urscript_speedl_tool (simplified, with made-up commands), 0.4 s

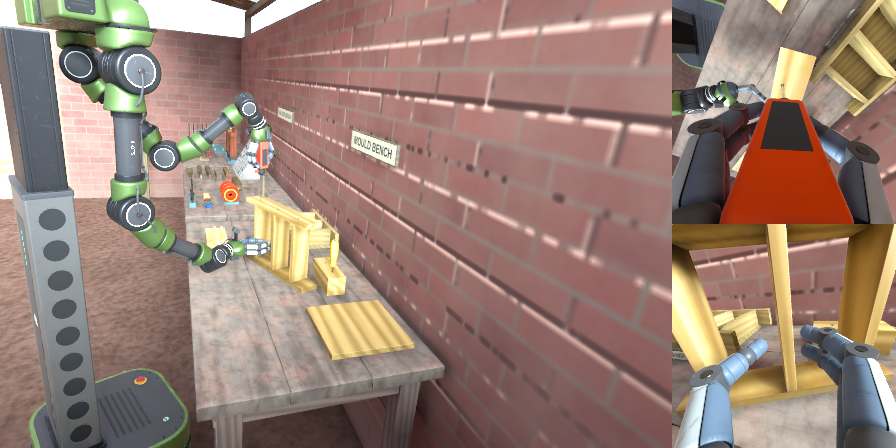R -231 611 1536, 82 -1 57, 57 0 -82, 36, tips 0 -27 145, 12 26 146, -12 26 147. L -267 327 1662, 3 100 1, 65 -2 76, 35, tips 0 26 144, 12 -26 146, -12 -26 146. Base. Camera 745, 3 31 95, 100 -8 0

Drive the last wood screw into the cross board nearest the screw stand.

right: speedl(in_tool([0.000, 0.000, 0.000, 0.00, 0.00, 0.00]), a=5)
right: rq_move(181)
right: set_thumb([0.000, 0.000, 0.000])
right: set_index([0.000, 0.000, 0.000])
right: set_middle([0.000, 0.000, 0.000])
left: speedl(in_tool([0.000, -0.002, 0.005, 0.00, 0.00, 0.00]), a=5)
left: rq_move(214)
left: set_thumb([0.000, 0.000, 0.000])
left: set_index([0.000, 0.000, 0.000])
left: set_middle([0.000, 0.000, 0.000])
set_base([0.000, 0.000, 0.000])
